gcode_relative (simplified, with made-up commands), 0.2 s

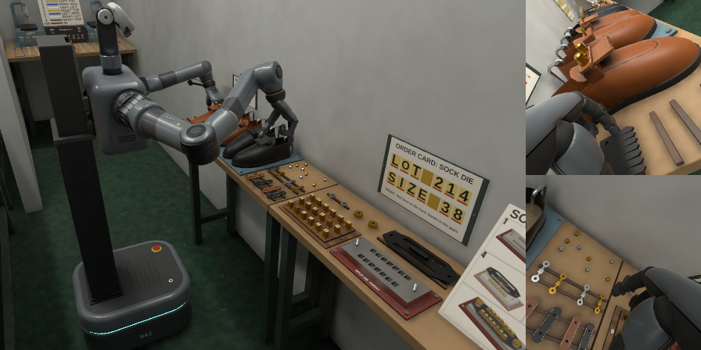R 497 -363 953, -37 -11 -92, 92 -20 -34, 71, tips 17 -13 122, 29 105 123, 6 44 75, -13 41 67. L 569 403 777, 1 0 -100, -20 98 0, 32, tips 15 -13 123, 26 -78 125, 6 -44 68, -13 -40 61. Base. Camera -140 -1425 1485, 42 77 -48, 88 -47 3

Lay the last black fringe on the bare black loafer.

T1 G91 G1 X0.0 Y0.0 Z0.0 A0.0 B0.0 C0.0 S70.7
T2 G91 G1 X0.1 Y0.0 Z3.9 A0.0 B0.0 C0.0 S17.2
T2 M100 (thumb) 1.0 0.1 -0.2
T2 M100 (middle) 0.0 0.0 -1.8
T2 M100 (ring) 0.0 -1.0 -1.4
